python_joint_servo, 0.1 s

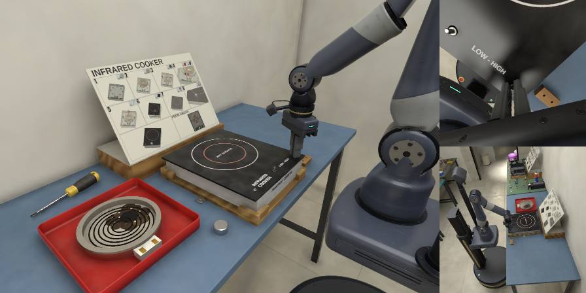R joints -2 10 121 1 49 123, 326 12 79, 0 1 -100, 85 -52 -1, 7. Torso joints 461. Base. Camera 41 719 466, 57 -69 -45, -77 -63 0
arm.servo_j([-0.036, 0.181, 2.116, 0.009, 0.849, 2.149])
arm.gripper.move(0.007)
torso.move(0.461)
base.move(0.000, 0.000, 0.000)

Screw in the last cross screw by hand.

arm.servo_j([-0.034, 0.180, 2.117, 0.010, 0.845, 2.660])
arm.gripper.move(0.000)
